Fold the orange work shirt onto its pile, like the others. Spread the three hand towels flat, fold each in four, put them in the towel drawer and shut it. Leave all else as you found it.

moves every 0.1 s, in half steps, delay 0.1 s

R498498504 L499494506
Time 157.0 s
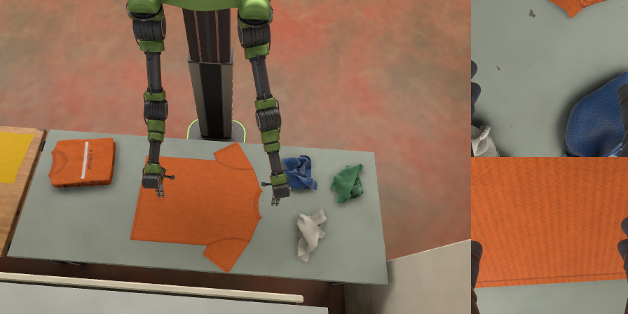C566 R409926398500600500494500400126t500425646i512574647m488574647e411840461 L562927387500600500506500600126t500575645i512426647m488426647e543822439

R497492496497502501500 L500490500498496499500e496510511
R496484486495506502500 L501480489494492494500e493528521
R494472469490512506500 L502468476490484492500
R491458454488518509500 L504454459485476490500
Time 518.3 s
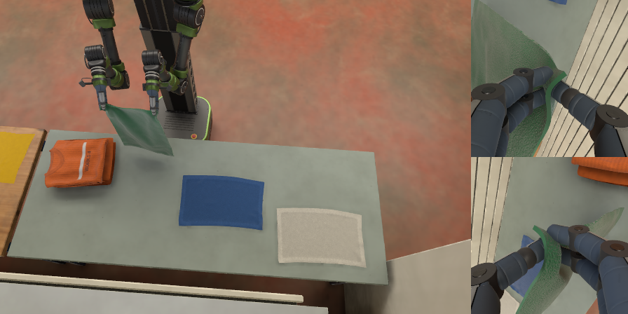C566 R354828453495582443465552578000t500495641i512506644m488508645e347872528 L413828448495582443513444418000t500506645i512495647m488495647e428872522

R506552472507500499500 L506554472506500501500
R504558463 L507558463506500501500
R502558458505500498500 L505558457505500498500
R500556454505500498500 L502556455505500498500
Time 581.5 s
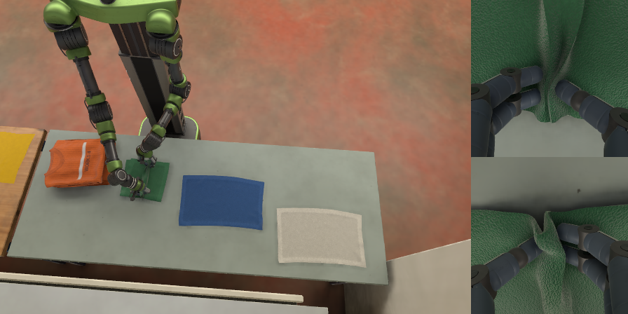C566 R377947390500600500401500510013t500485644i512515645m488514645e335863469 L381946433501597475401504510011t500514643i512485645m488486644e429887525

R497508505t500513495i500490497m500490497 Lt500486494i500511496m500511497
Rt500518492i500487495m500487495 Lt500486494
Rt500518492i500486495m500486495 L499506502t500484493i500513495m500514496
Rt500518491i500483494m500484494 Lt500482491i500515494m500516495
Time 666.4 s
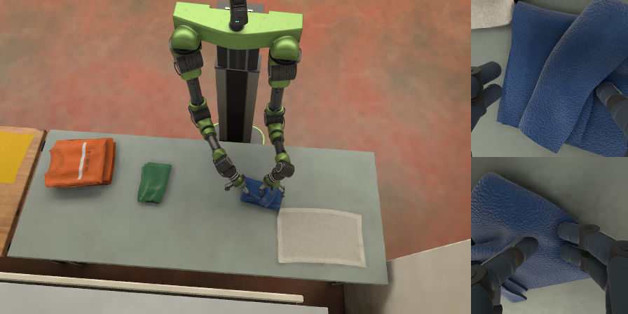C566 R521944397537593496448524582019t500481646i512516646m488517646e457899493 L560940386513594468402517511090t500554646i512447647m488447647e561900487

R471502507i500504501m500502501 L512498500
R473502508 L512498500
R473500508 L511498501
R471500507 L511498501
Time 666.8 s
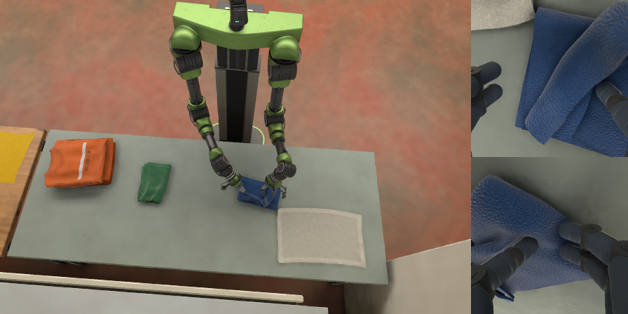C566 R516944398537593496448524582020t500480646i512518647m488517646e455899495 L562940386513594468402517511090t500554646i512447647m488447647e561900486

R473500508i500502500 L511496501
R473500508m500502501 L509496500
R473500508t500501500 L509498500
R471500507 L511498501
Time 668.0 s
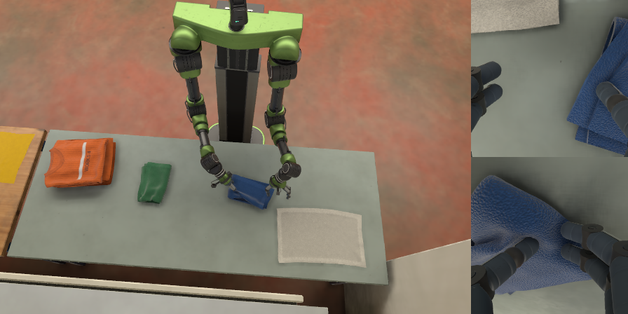C566 R503944400537593496448524582020t500481645i512519647m488518647e452900501 L568940385513594468402517511090t500554646i512447647m488447647e562900485

Rm500502500
Rt500500501
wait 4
L497498501
hold
Rm500502501
Rt500500499 L499498502
hold
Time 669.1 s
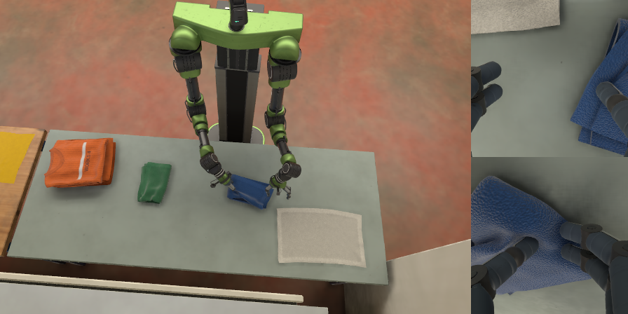C566 R503944401537593496448524582020t500481645i512518647m488518647e452900501 L568940385513594468402518511090t500554646i512447647m488447647e562900485

Rm500502501
Rt500499500m500503501 Li500501500m500501500
R499488502i500501500 L501488503t500498500i500502500m500502500
R496470503t500499500m500504501 L504474502t500491500i500507500m500508500
R489448496t500497500i500503500m500505500 L504458497499498502500t500496500i500505500m500505500
R479430488501502503500t500499500i500501500m500501500 L504446489500494504500t500496500i500504500m500504500
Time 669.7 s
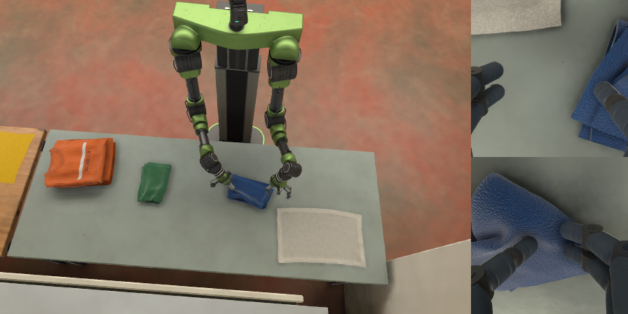C566 R502940400537593496448524582024t500479645i512519647m488521647e452900501 L569936385513594468402517510080t500549646i512452647m488452647e562900484

R470430479502502505500t500498500i500502500m500501499 L503446479502486508500i500501500
R462444470501502510500m500500499 L503456470502476513500t500492499i500506500m500507500
R457460463502502513500t500498500i500502500 L500470463505470516500t500497500i500504500m500504500
R452470458502504513500 L498478458504466518500t500496500i500505500m500505500
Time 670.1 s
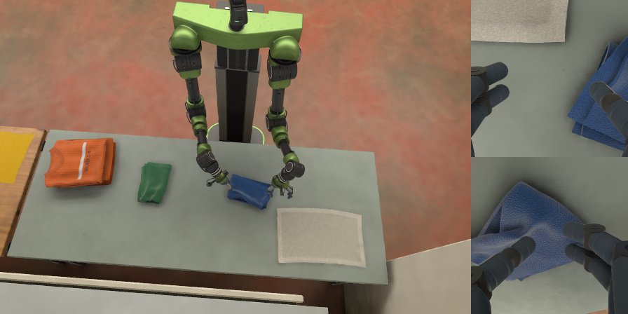C566 R496930395532595497448521583027t500478645i512521647m488522646e453899495 L569929380510595471401510498071t500544645i512456647m488457647e564899478

R451476457504504514500t500498500i500502500m500502500 L497480455504466518500t500496500i500505500m500504500
R449476456501504514500m500501500 L496482457504466518500t500492500i500505500m500506500
R450476454501502514500t500498500i500502500m500502500 L496482457504466518500t500497500m500504500
R448478453501502514500 L496482457504464518500t500498500
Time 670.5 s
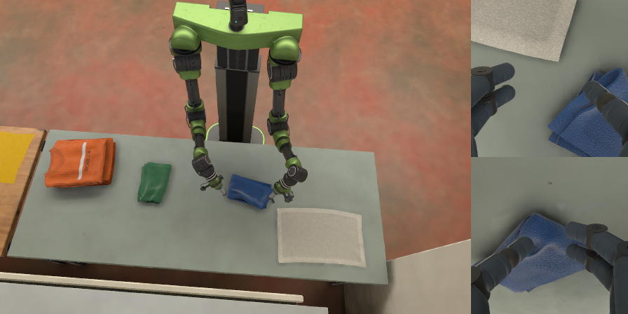C566 R487926387524597498449515584030t500476645i512523647m488523646e453898486 L568925372505597476403500477061t500539646i512461647m488461647e565897470

R448478453503504515500t500498500i500502500m500502500 L497484455504464518500t500491498i500508499m500508499
R450480454503504515500t500499500 L497486455504466518500t500496500i500504500m500504500
R452484451501504514500t500498500i500502500m500502500 L495490454506466515500t500495500i500505500m500505500
R454492450500504512500t500499500 L493494455508464511500t500497500i500503500m500503500
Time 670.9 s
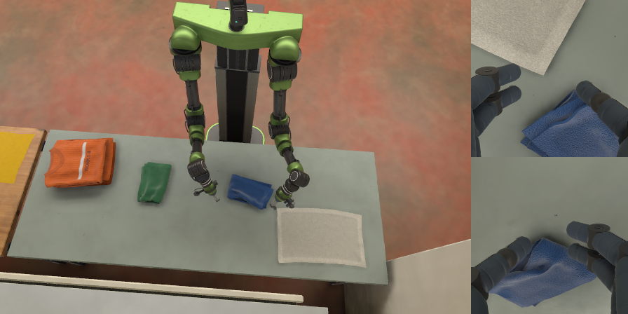C566 R478923378515599499449509586034t500474645i512525647m488525646e453895476 L568923364499598480411491456052t500535645i512466646m488466646e567894464

R456498447500506512500t500499500 L489500453511464506500t500489498i500508499m500508499
R460506444501506510500t500499500i500501500m500501500 L487506452513464505500t500496500i500503500m500503500
R461508442501506510500 L488508450514464503500t500490498i500508499m500508499
R461510442501506510500 L488510450515464501500t500502501i500499500m500499500
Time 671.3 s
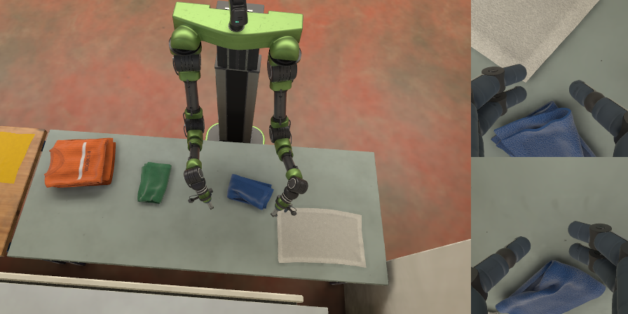C566 R470923368509600500452504588036t500473645i512526647m488526646e452890467 L566924355499599488423492437039t500527644i512471646m488471646e566891456

R462510440500506512500 L488510450515464501500t500497500i500503500m500503500
R462512440500506512500i500501500m500501500 L487510449515464501500t500503502i500499501m500499501
R465510447500506509500 L487508457512468502500t500499500i500501500m500501500
R470508459500506509500 L490506465509474500500t500502501i500501501m500500501
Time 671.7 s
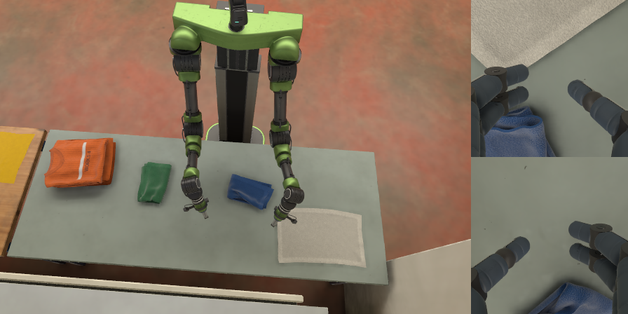C566 R463926357502600501455500589037t500472645i512527647m488527646e451885458 L564927346500600498439498421038t500527645i512472646m488473646e565885446

R481504476 L494504478504482500500i500501500
R491500491
hold
hold
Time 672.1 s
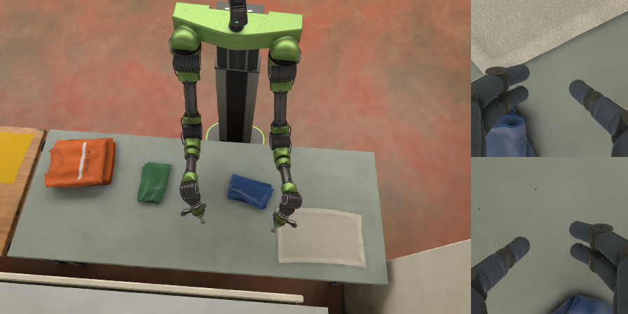C566 R461926354500600501456499590038t500472645i512527647m488527646e451883455 L563927343500600500446500416038t500528646i512473646m488473647e565883443

R499498502
hold
B501502500
B503509500
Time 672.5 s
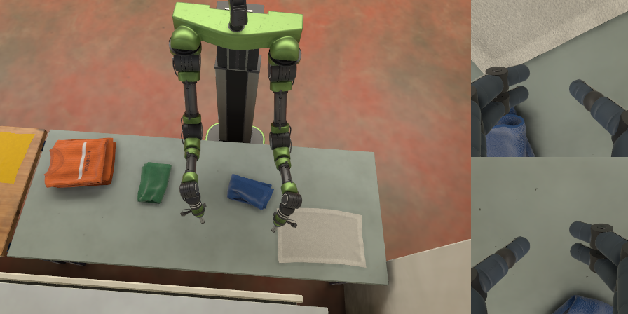C566 R461926354500600501456499590038t500472645i512527647m488527646e451883455 L563927343500600500445500416038t500528646i512473646m488473647e565883443

B506518500
B508527501
B511535501
B513542501
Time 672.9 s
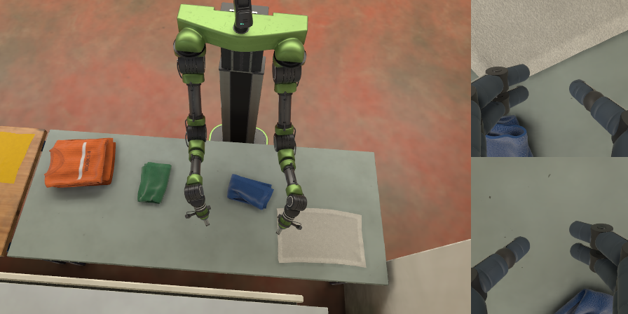C566 R471926349500600501456500590038t500472645i512527647m488527646e462883450 L574927338500600500446500416038t500528646i512473646m488473647e576883438

B515548500
B517553501
B519558501
B520562501
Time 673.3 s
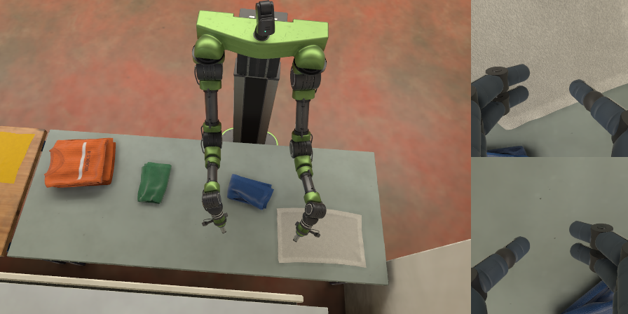C566 R494926339500600501456500590038t500472645i512527647m488527646e484883440 L596927328500600500446500416038t500528646i512473646m488473647e598883429

B520564501
B520565501
B521564501
B520563501
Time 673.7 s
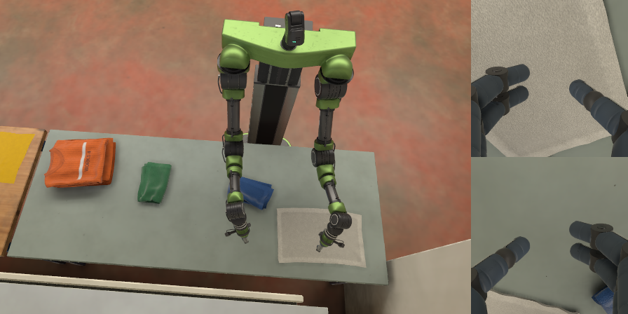C566 R522926327500600501456499590038t500472645i512527647m488527646e512883428 L625927316500600500446500416038t500528646i512473646m488473647e626883417

B519561501
B518557501
B517552501
B515546501
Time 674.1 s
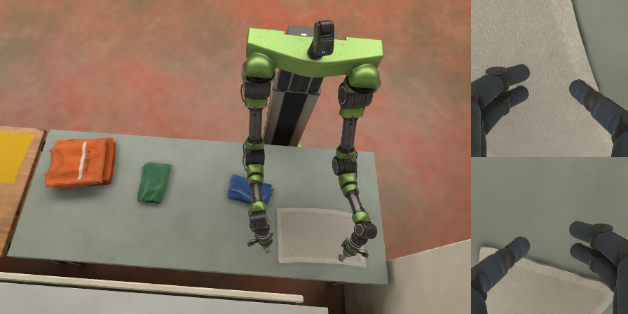C566 R548926316500600501456499590038t500472645i512527647m488527646e536883417 L650928306500600500446500416038t500528646i512473646m488473647e650883406

B512540500
B510532500
B508524500
B505516501
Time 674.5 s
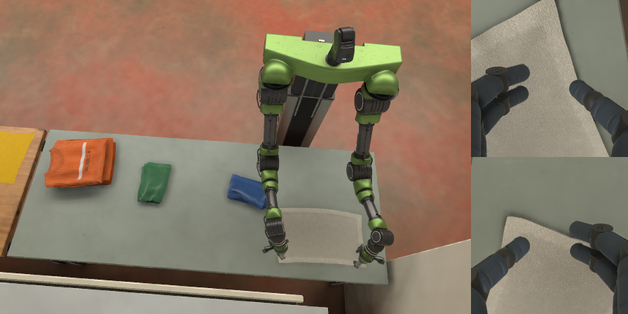C566 R562926309500600501456499590038t500472645i512527647m488527646e551883411 L664927299500600500446500416038t500528646i512473646m488473647e664883400

hold
hold
hold
hold
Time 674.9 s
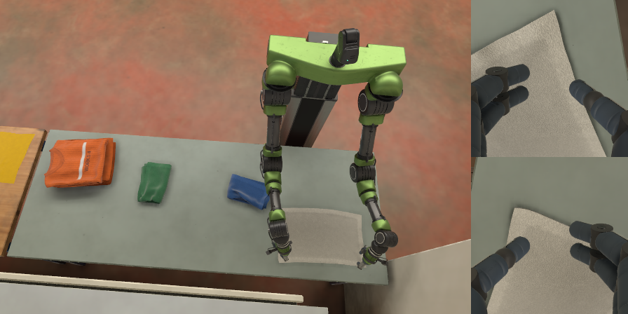C566 R563926309500600501455500590038t500472645i512527647m488527646e552883410 L666927299500600500446500416038t500528646i512473646m488473647e666883400

hold
hold
hold
hold
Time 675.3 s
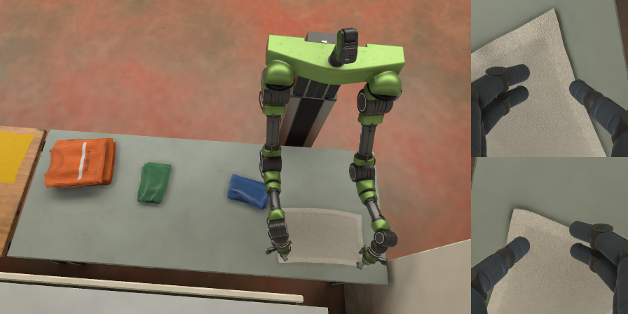C566 R563927309500600501455499589038t500472645i512527647m488527646e552883410 L666928299500600500446500416038t500528646i512473646m488473647e666883400

hold
hold
hold
hold
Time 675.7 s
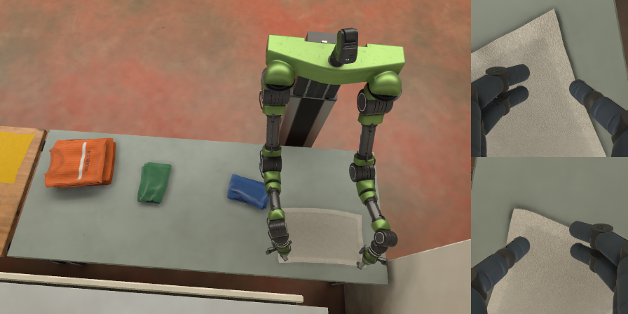C566 R563926309500600501455499590038t500472645i512527647m488527646e552883410 L666927299500600500446500416038t500528646i512473646m488473647e666883400

R504506500 L504504502
R509514496500502500500 L506512501500498500500
R516524491 L513522500500496500500
R523532487500504500500 L516528500
R526538487498504499500 L519532499500496500500
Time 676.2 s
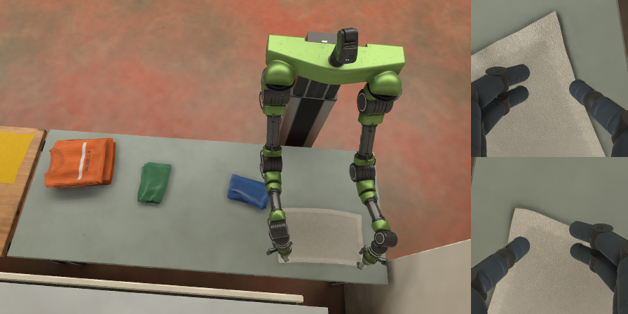C566 R565930308500600501456499590038t500472645i512527647m488527646e554882409 L667930299500600500448500415038t500528646i512473646m488473647e667883400

R527540488498504499500 L519534499500494500500
R526540487498504499500 L518534501
R523540487 L516536500498496499500
R518542492499504502500 L513540500498496499500
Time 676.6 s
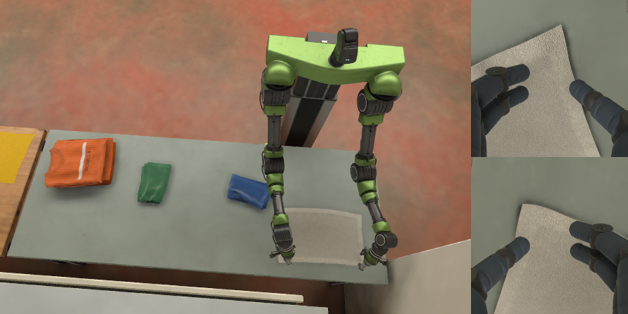C566 R570937305500600500459500591038t500472645i512527647m488527646e556880407 L671937298500600500450500413038t500528646i512473646m488473647e668883400

R514544496 L511542501
R508538498 L505536503
R503530499498500499500 L501528503
R499516502 L499516502
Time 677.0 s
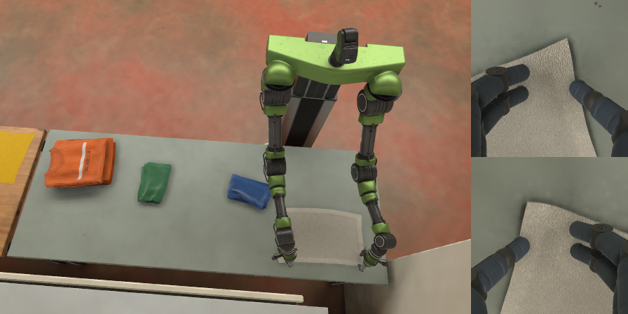C566 R572945303499600500460499592038t500472645i512527647m488527646e557879405 L673944298500600500451500413038t500528646i512473646m488473647e669883400

hold
hold
hold
hold
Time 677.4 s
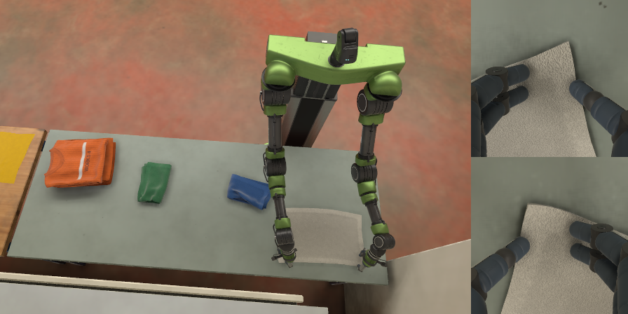C566 R572946303500600500460500592038t500472645i512527647m488527646e557879405 L673946298500600500451500413038t500528646i512473646m488473647e669883399

R499502502 L498500504
R499504502 L498504504
R499506502 L498506504
R498508504t500502500i500498500m500498500 L499506502t500499500m500501500
R497508505t500506498i500494498m500495499 L501506503t500493498i500504499m500505499
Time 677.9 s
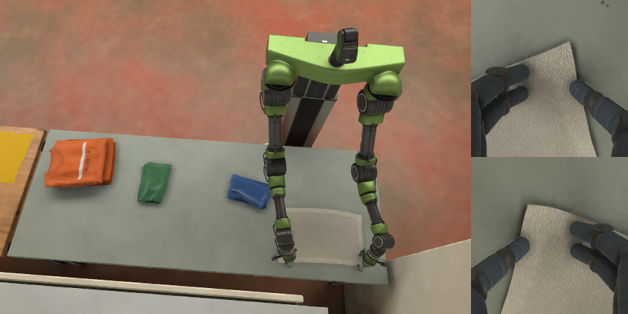C566 R572947303500600500460500592037t500473645i512527647m488527646e557879405 L673947298500600500451500413038t500528646i512473646m488473647e668883399

Rt500514496i500489497m500490498 L502508505t500487496i500509498m500510497
R496506507t500522492i500482495m500483495 Lt500479492i500516496m500517495
R496504507t500523490i500481494m500481494 L502506505t500477490i500519494m500520494
R496502507t500518492i500484495m500484495 L501504507t500481492i500516495m500517495
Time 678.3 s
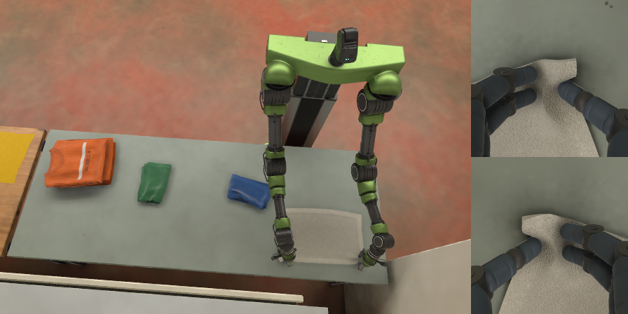C566 R572948304500600500460500592004t500492639i512512643m488513643e556879406 L673948299500600500451500413005t500509639i512486643m488487643e669883400

R498502508t500510497i500489497m500489497 Lt500488496i500512497m500512497
R498502508t500508498i500492498m500491498 L502500508t500493499i500508499m500508498
R498502508t500510497i500491497m500490497 L502502508t500492498i500509498m500509498
R496504507t500511496i500489497m500489497 L502504508t500491497m500509497
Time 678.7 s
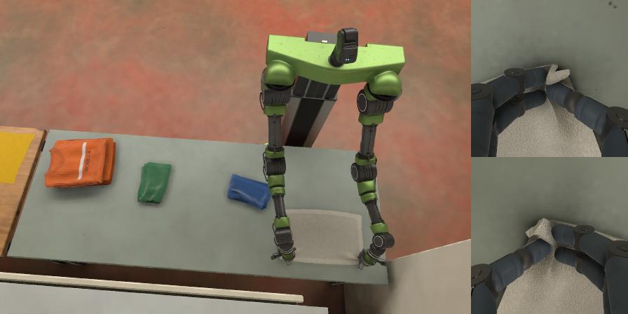C566 R572948305500600500460500592001t500493640i512510643m488511643e556880407 L673948299500600499451500413000t500506640i512490643m488490643e669884401

R495506509t500512495i500488496m500488496 L502506508t500489496i500511496m500511496
R494506511t500513494i500487495m500487495 L503506511t500487494i500513495m500513495
R494508511t500515493i500487494m500486494 L503506511t500486494
R494508511 L503508511t500486493m500513494
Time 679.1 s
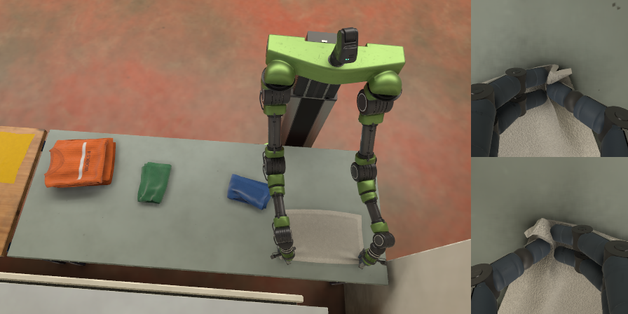C566 R571948305500600499460501592000t500492640i512509644m488511644e556881408 L674948300500600499451499413000t500506640i512491644m488491644e669884401

Lt500485493i500513494m500513494
Li500514494m500514494
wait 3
R498496508502500501500 L500496509503500499500
R498482512 L500484513
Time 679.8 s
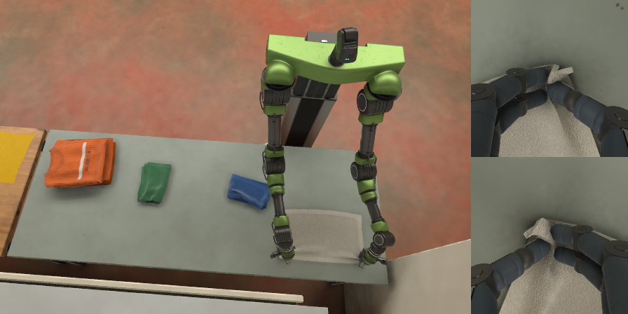C566 R571948306500600499460501592000t500492641i512509644m488511644e556881408 L674947301500600499451499413000t500506641i512491644m488491644e669885402

R498464520i500487494 L500466521t500484492
R499448527497500501500i500486494m500485494 L501450528499500502500
R500442537495500502500 L500442537495500502500i500515494
R499444543493500501500 L502442542493500501500m500515493
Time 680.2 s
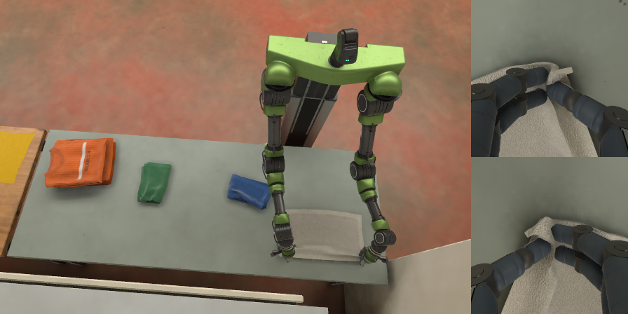C566 R571942309500600499460501592000t500493641i512509644m488511644e556885414 L674942304500600500451500413000t500506641i512491644m488491644e669888407

R499448547490500501500t500516492 L502448547491500500500i500515493
R500454550490500501500 L502452551490500501500
R500460555488500500500 L502460556488500500500
R500466559488500500500 L501464560487500502500
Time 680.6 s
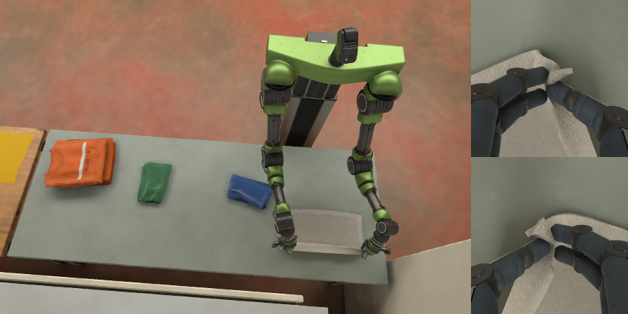C566 R572933317499600493460506591000t500492641i512509644m488511645e555891424 L674933312499600494451494413000t500506641i512491645m488492645e668893417

R500472562487500502500i500485493m500485493 L500470562486500501500
R501478564487500502500 L501476564486500501500
R500488566485500503500 L502488567486500501500
R499500568483500502500 L501500569483500502500
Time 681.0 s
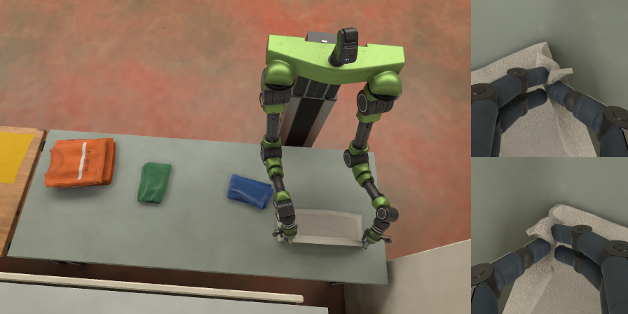C566 R572928328498599485460513591000t500492641i512509644m488511645e554897438 L675928323498599485451486414000t500506641i512491645m488492644e666898430

R499510568481500501500 L501510569483500502500t500483491
R501516564481500501500 L500516566483500502500
R500518555486500501500 L500516555486500501500
R500514541488500500500 L500514541488500500500i500515493
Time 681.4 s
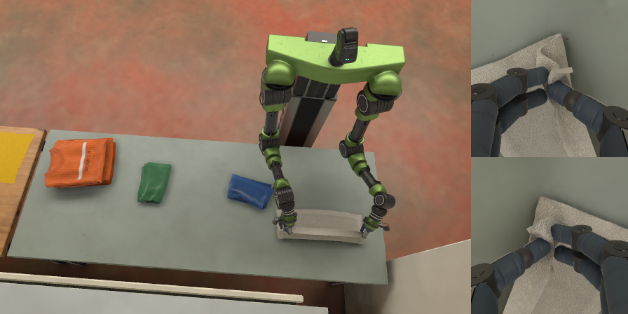C566 R572929339497596474459523588000t500492641i512509644m488510645e552900454 L675930334497597474451476416000t500506641i512491645m488492644e663900446

R500508525 L501508523493500501500
R499504511497500501500
hold
R499500502
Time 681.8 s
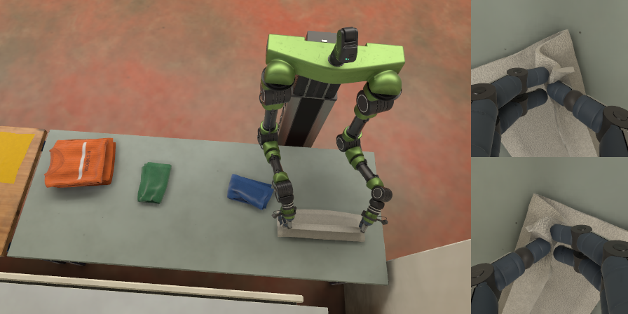C566 R572931343497595470459526588000t500492641i512509644m488510644e552901458 L675931338496595470451472417000t500506642i512491645m488492644e662901450

hold
hold
hold
hold
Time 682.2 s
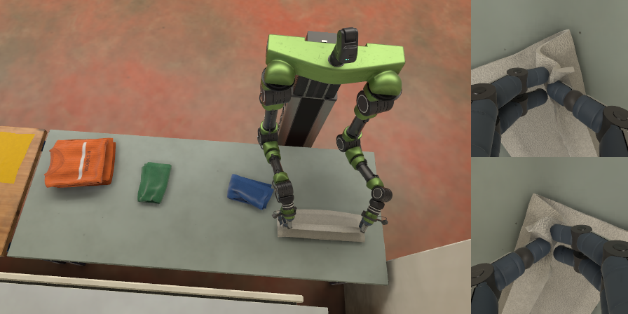C566 R572931343497595470459526588000t500492641i512509644m488510644e552901458 L675931338496595470451472417000t500506642i512491645m488492644e662901450

hold
R500504509497500501500 L501504510496498500500
R498512520493500501500 L503512520493498501500
R500522534487500502500 L502520533488500500500
R499528543483500502500 L502526542484500500500
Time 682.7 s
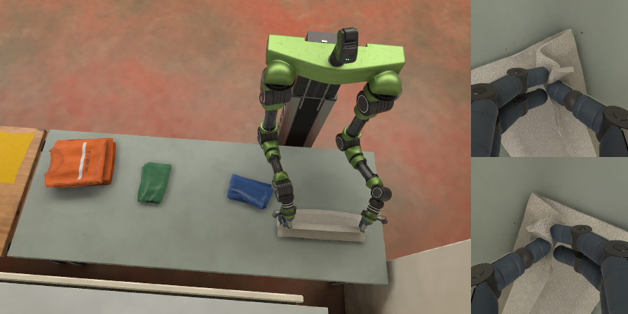C566 R572933345496595468459528587000t500492641i512509644m488510644e551901463 L675933340496595468452470417000t500506642i512491645m488492644e660901455

R499532547481500501500 L504532548481500501500m500515493
R499532547481500501500t500517491 L505532546481500501500
R500528541484500500500 L504528539483500502500
R499522531488500500500 L503522529488498500500
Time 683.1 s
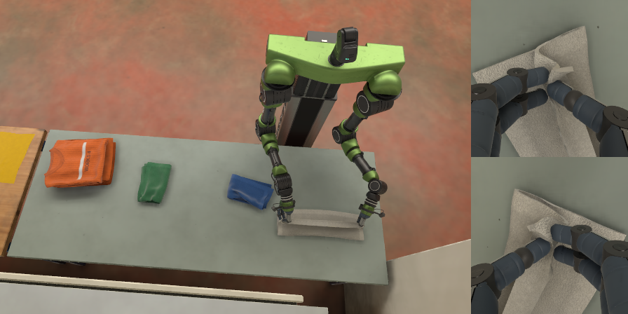C566 R572938353495590458459537583000t500492641i512508644m488510644e548900476 L676938347495591458452461421000t500507642i512491645m488492644e656900466

R499512518493500501500 L502512517493498501500
hold
hold
hold
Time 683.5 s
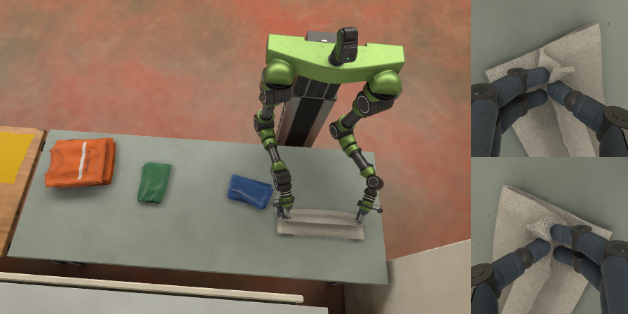C566 R573940356495589454459540582000t500492642i512508644m488510644e547900479 L676940350495589454453457423000t500507642i512491645m488492644e654899469

R499498502i500486494m500485494 Lt500483491
R497496501502500501500t500510495i500491496m500491496 L500496500502502501500t500489495i500509496m500509496
R497492496507500499500t500492502i500508501m500506501 L499492497507502499500t500507501i500494500m500493500
R498488492516500500500t500489504i500509502m500508502 L501488494517500498500t500510503i500492502m500492502
R499486490524500497500t500479504i500519502m500518502 L500486491524500497500t500521504i500482502m500482502
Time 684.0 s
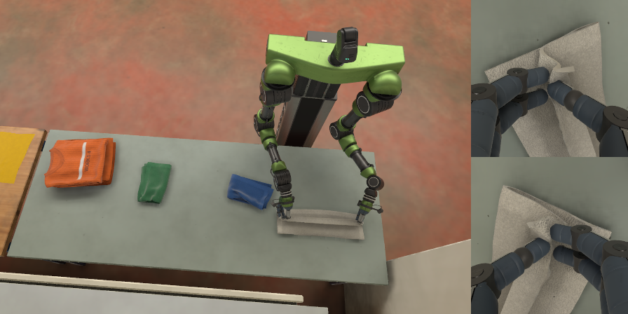C566 R572940355495590456459538583004t500490642i512511645m488511645e548900477 L676940350495590456452459422002t500508642i512489645m488490644e655900467

R500486488530500496500t500489503i500509502m500508502 L499486490531500497500t500512503i500491502m500490502
R500488488534500496500t500488501i500512501m500512501 L498488487534500496500t500514501i500488501m500487501
R500490488539500496500t500486500i500515500m500515500 L498490487537500495500t500515500i500485500m500485500
R500494488539500496500t500478500i500522500m500522500 L498494487539500496500t500522500i500478500m500478500
